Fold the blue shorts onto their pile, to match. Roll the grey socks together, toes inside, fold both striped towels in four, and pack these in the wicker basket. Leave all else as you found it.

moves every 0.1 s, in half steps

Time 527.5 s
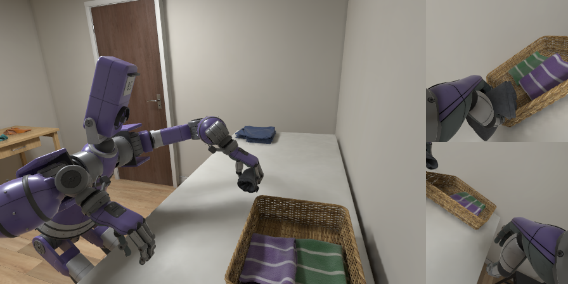C517 R449602376516599494593483467047t515516624i521577625m504578625r488578621e351577357 L527604464508600497405509530020t515470625i521436625m504435625r487440622e478571545

B509498500
B510498500
B510498500
B510498501
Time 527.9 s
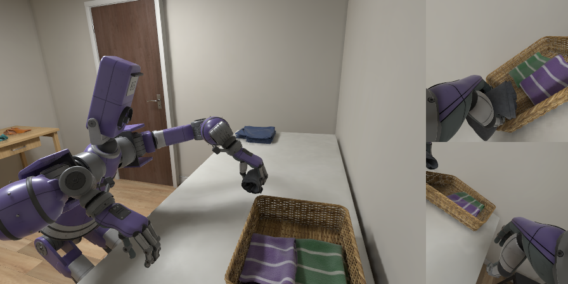C517 R452601374516599494593483467047t515516624i521577625m504578625r488578621e355577355 L530604462508600497405509530020t515470625i521436625m504435625r487440622e482571543

B511498501
B511498500
B510498499
B509498500
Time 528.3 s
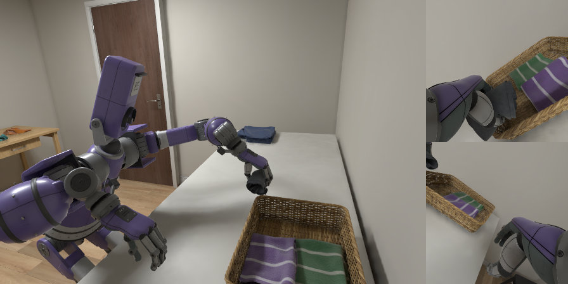C517 R456602372516599494593483467047t515516624i521577625m504578625r488578621e358577352 L534604460508600497405508530020t515470625i521436625m504435625r487440622e485571541

B508498500
B507498500
B506499500
B505499500
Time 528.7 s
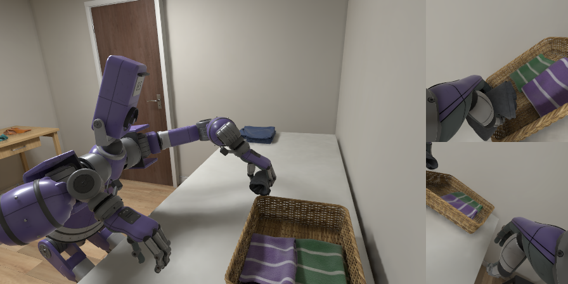C517 R459602370516599494593483467047t515516624i521577625m504578625r488578621e361577351 L537604458508600498405509530020t515470625i521436625m504435625r487440622e488571539

hold
hold
B501500500
B503500500
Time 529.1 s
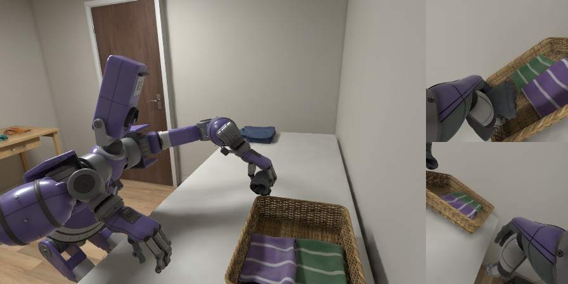C517 R459601370516599494593483467047t515516624i521577625m504578625r488578621e362577350 L537604458508600497405509530020t515470625i521436625m504435625r487440622e489571539

B505499500
B507498500
B508498500
B510498500
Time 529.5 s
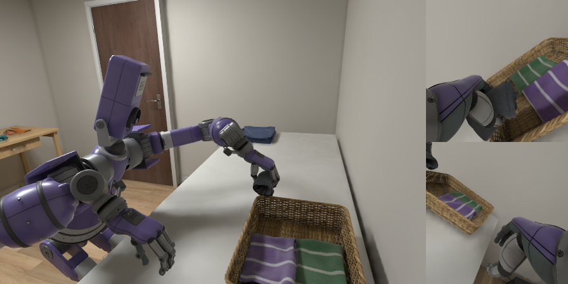C517 R462602368516599494593483467047t515516624i521577625m504578625r488578621e364577349 L540604456508600497405509530020t515470625i521436625m504435625r487440622e491571537

B510498500
B510498500
B509498500
B508499500
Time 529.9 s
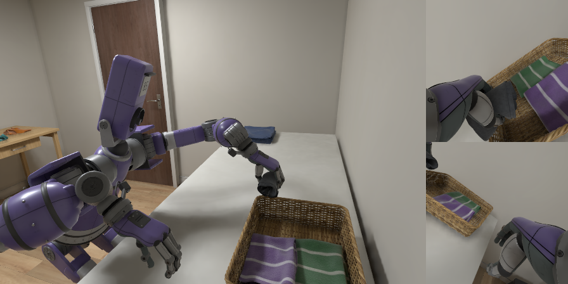C517 R465601366516599494593483467047t515516624i521577625m504578625r488578621e368577347 L543604454508600497405509530020t515470625i521436625m504435625r487440622e494571535

B506499500
B504499500
hold
hold
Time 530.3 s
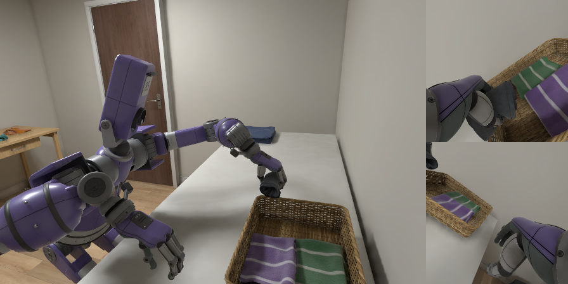C517 R466602365516599494593483467047t515516624i521577625m504578625r488578621e369577346 L544604453508600498405509530020t515470625i521436625m504435625r487440622e496571534

hold
hold
hold
L509502496
L521504492
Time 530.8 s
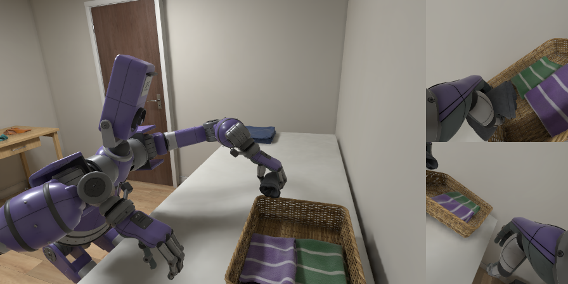C517 R466601365516599494593483467047t515516624i521577625m504578625r488578621e369577346 L545604453508600497405509530020t515470625i521436625m504435625r487440622e496571534

L534510488500502500500
L544516484
L544526484500502500500
L540534485500502500500
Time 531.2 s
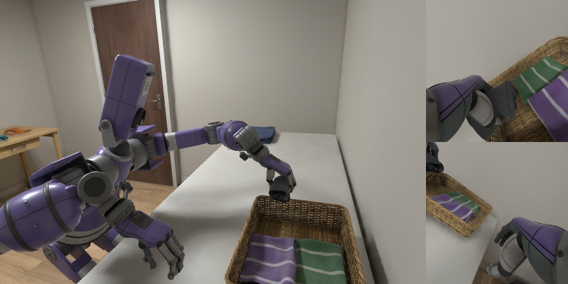C517 R466602365516599494593483467047t515516624i521577625m504578625r488578621e369577346 L553608450508600497405508531020t515470625i521436625m504435625r487440622e498573529

L532540488500504498500
L525546491
L515544495
L509540496e501512496
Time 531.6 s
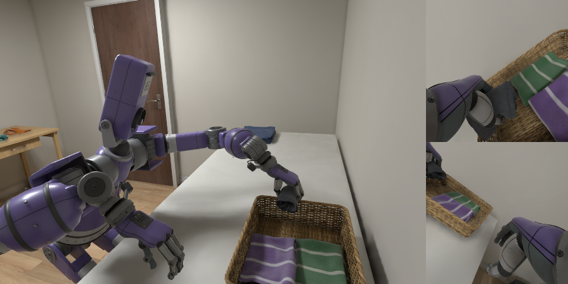C517 R466602365516599494593483467047t515516624i521577625m504578625r488578621e369577346 L558617448508600497406509533020t515470625i521436625m504435625r487440622e499578526

L504530499
L502522500500502500500
hold
L500504500
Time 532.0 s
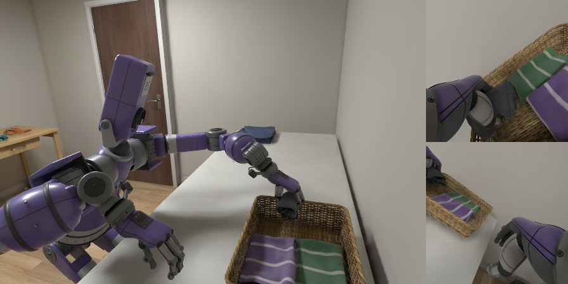C517 R466602365516599494593483467047t515516624i521577625m504578625r488578621e369577346 L559622448508600497406508534020t515470625i521436625m504435625r487440622e499579526

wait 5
L500498500
hold
hold
hold
L502506500
L504516497
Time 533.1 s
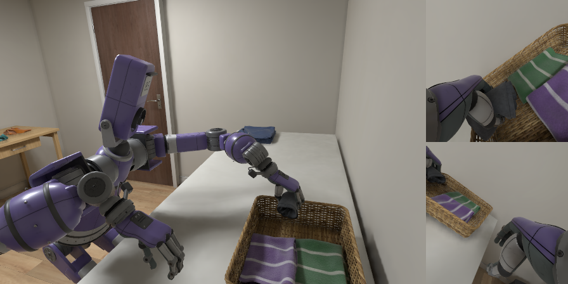C517 R466601365516599494593483467047t515516624i521577625m504578625r488578621e369577346 L559622448508600497406509534020t515470625i521436625m504435625r487440622e499579526

L503526495500500502500
L501534496
L501536496500500502500
L500536498500500502500
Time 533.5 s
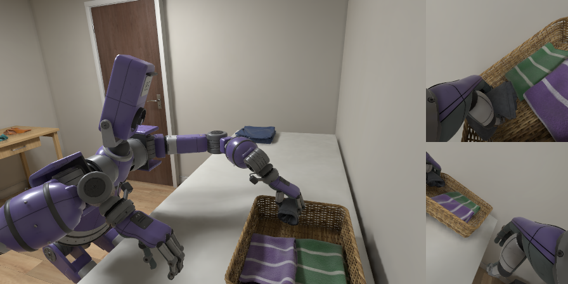C517 R466602365516599494593483467047t515516624i521577625m504578625r488578621e369577346 L559628447507600498406507534020t515470625i521436625m504435625r487440622e499582525

L496536501500500502500
L492534501501500504500
L489532504501500506500
L487532504
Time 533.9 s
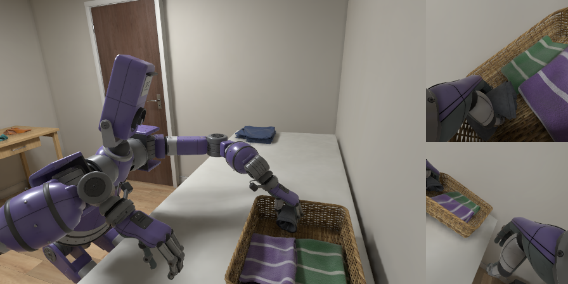C517 R466601365516599494593483467047t515516624i521577625m504578625r488578621e369577346 L558635448504600498406505534020t515470625i521436625m504435625r487440622e499586525

L487528504503500504500e499504504
L487526504
L491518504500500502500
L492514503500500502500
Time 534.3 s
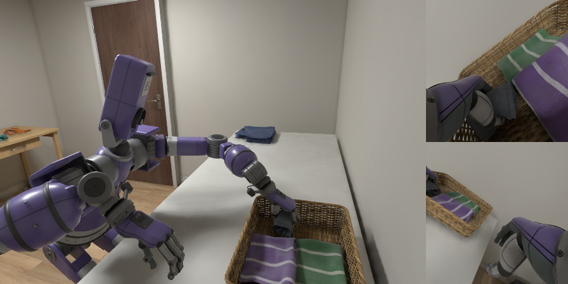C517 R466602365516599494593483467047t515516624i521577625m504578625r488578621e369577346 L555640449502600499406503534020t515470625i521436625m504435625r487440622e498587526

hold
hold
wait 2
Lt500503500i500497501m500497501r500497501
Lt500517502i500483503m499484502r500481503
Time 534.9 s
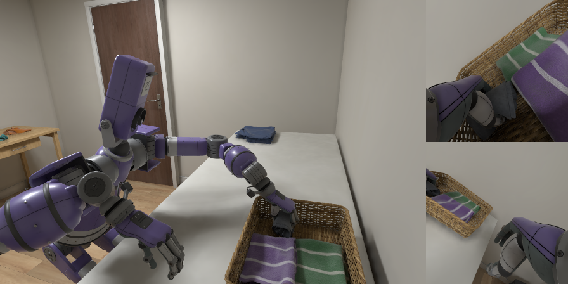C517 R466601365516599494593483467047t515516624i521577625m504578625r488578621e369577346 L555641449502600499406502534021t515471625i521435625m504434625r487440622e498587526

Lt500532501i500472502m500471502r500465501
Lt500534499i500470500m500468500r501462498
Li500478497m500477498
Lm500489498
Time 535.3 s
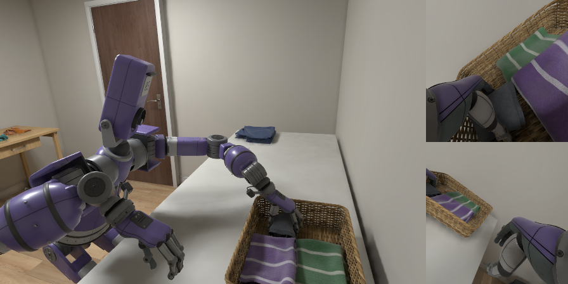C517 R466601365516599494593483467047t515516624i521577625m504578625r488578621e369577346 L555641449502600499406502534088t515505625i521402627m504401626r488401622e498587526

hold
hold
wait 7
L500498500
hold
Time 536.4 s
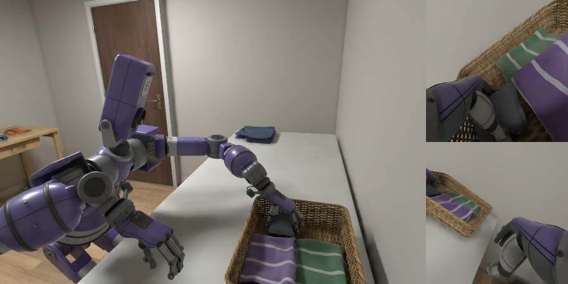C517 R466601365516599494593483467047t515516624i521577625m504578625r488578621e369577346 L555641449502600499406502534093t515508624i521402627m504398625r488397621e498587526

hold
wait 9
L500498500
hold
hold
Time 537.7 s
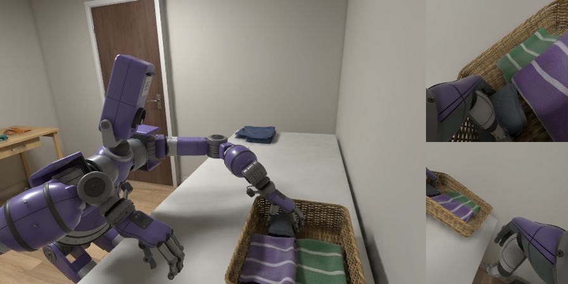C517 R466601365516599494593483467047t515516624i521577625m504578625r488578621e369577346 L555641449502600499406502534093t515508624i521402627m504398625r488397621e498587526

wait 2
L500488500
L500472500
L500454500
L500442500
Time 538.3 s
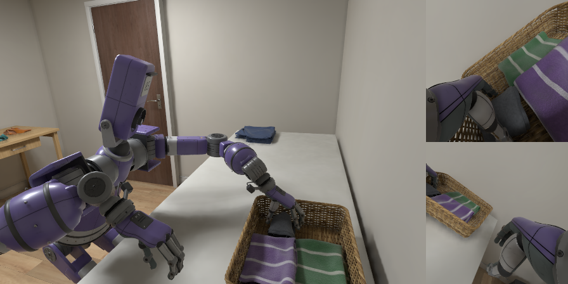C517 R466602365516599494593483467047t515516624i521577625m504578625r488578621e369577346 L555635449502600499406502534093t515508624i521402627m504398625r488397621e498585526

L500436500
L498438500e500466502
L494436499
L491436497500500498500
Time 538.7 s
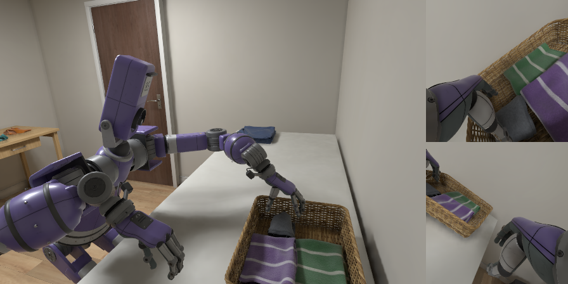C517 R466602365516599494593483467047t515516624i521577625m504578625r488578621e369577346 L554622449502600499406502534093t515508624i521402627m504398625r488397621e498579526

L489436496
L487440496500500498500
L481440493
L476440492500500498500e496468501
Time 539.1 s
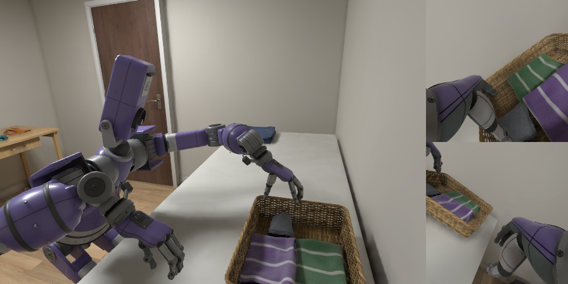C517 R466601365516599494593483467047t515516624i521577625m504578625r488578621e369577346 L552609448504600499406504534093t515508624i521402627m504398625r488397621e498573526

L474448492e496470501
L477458494500500498500e496478503
L479472496e498486500
L485476497
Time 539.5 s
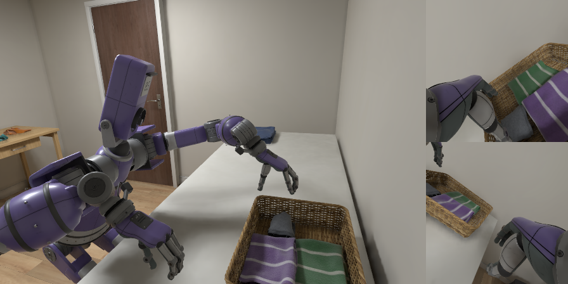C517 R466602365516599494593483467047t515516624i521577625m504578625r488578621e369577346 L547600447505600498406505533093t515508624i521402627m504398625r488397621e498569526

L491488497
hold
hold
R509500504500494500500t500497500i500504500m500503500r500504500
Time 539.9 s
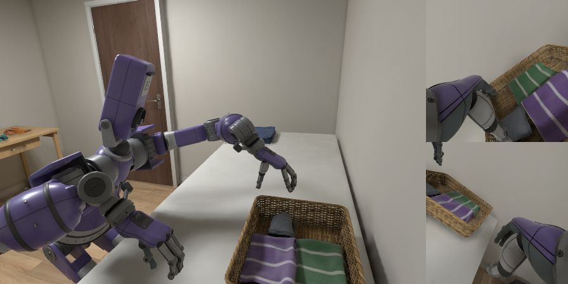C517 R466602366516599494593483467047t515516624i521577625m504578625r488578621e369577346 L546599446505600499406505534093t515508624i521402627m504398625r488397621e498568526

R520500511500486500500t500491500i500509500m500509500r500509500
R534500518500478500500t500486500i500514500m500514500r500514500
R543500523502470500500t500483500i500517500m500517500r500516500
R545500524502468500500t500482499i500517500m500518500r500518500
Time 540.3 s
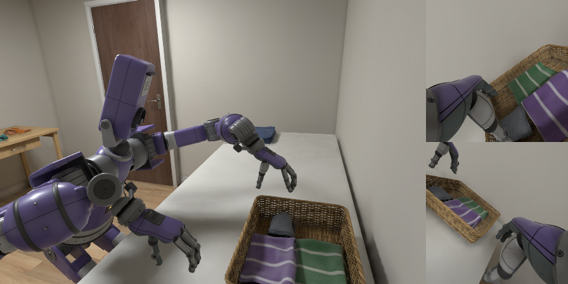C517 R474602370516599498597483483079t515500624i521594625m504594625r488594622e374575345 L546599446505600499406505534093t515508624i521402627m504398625r488397621e498568526

R547500524502466500500t500485499m500515500r500515500
R547500524502466498500i500507499
R547500524502466498500i500504499
R545500522500468500500
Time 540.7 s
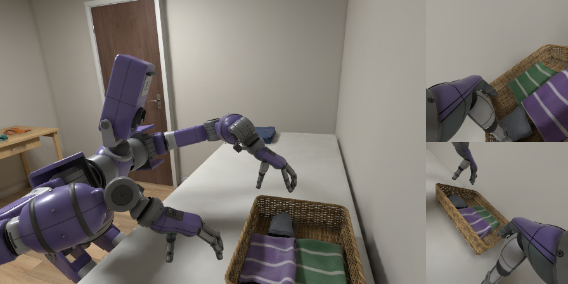C517 R483602375517599502598483507096t515488623i521605624m504606625r488606622e382573344 L546599446505600499406505534093t515508624i521402627m504398625r488397621e498568526

R547498522500468500500
R547500524502468500500
R545500522502468498500
R545500522502468498500
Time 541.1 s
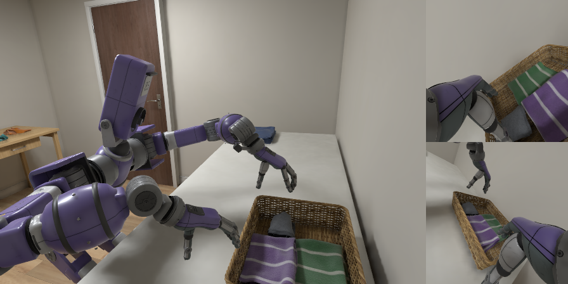C517 R493602380516598507594483530096t515488623i521605624m504606625r488606622e392571344 L546599446505600499406505534093t515508624i521402627m504398625r488397621e498568526

R545500522502468500500
R549504526502468500500
R554506527502466500500
R554508529502468500500
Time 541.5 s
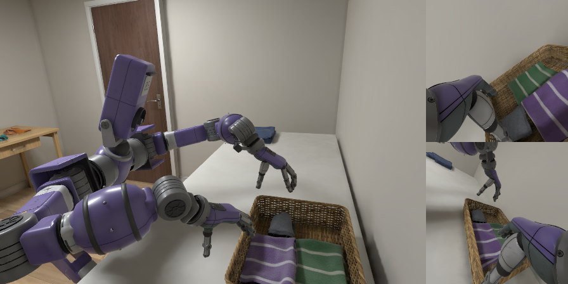C517 R503602385513598512584482551096t515488623i521605624m504606625r488606622e405570346 L546599446505600499406505534093t515508624i521402627m504398625r488397621e498568526

R554510529502468500500
R554514529502468498500
R554516527502468498500
R553518525502468500500
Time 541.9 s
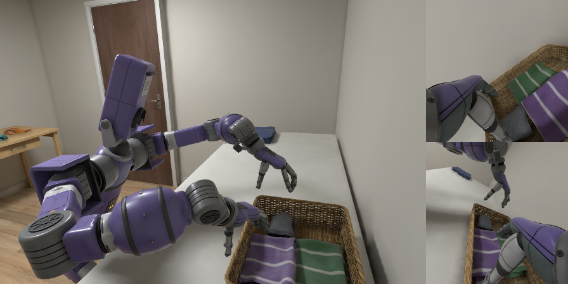C517 R514605391511598516570481568096t515488623i521605624m504606625r488606622e421573350 L546599446505600499406505534093t515508624i521402627m504398625r488397621e498568526

R549518524502468500500
R542522521502468500500
R538526518502466500500
R528528511502468500500
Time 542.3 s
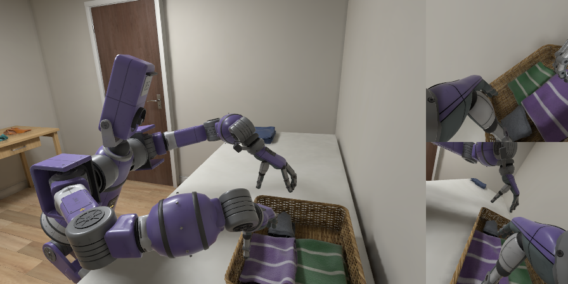C517 R523610396506598520552480583096t515488623i521605624m504606625r488606622e436577359 L546599446505600499406505534093t515508624i521402627m504398625r488397621e498568526

R519532507500470498500
R511548502500476498500
R506566501500480500500e527526528
R504574497500486500500e520528521
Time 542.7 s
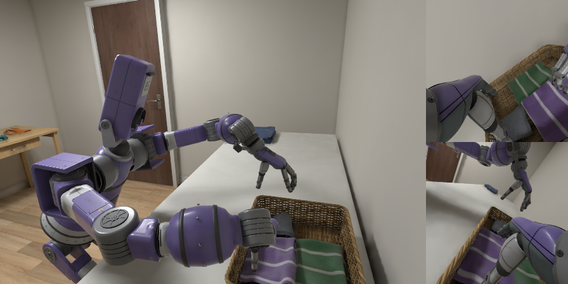C517 R525621396503598522537479590096t515488623i521605624m504606625r488606622e444582367 L546599446505600499406505534093t515508624i521402627m504398625r488397621e498568526

R502564498500492500500
R500548498500496500500
R500534498500496500500
R500516498 L500500500
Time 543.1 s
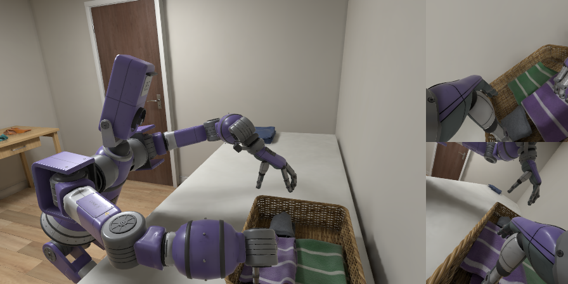C517 R525630396502598522534478592096t515488623i521605624m504606625r488606622e446587369 L546599446505600499406505534093t515508624i521402627m504398625r488397621e498568526

hold
R500500500
hold
R500502500
R503514504
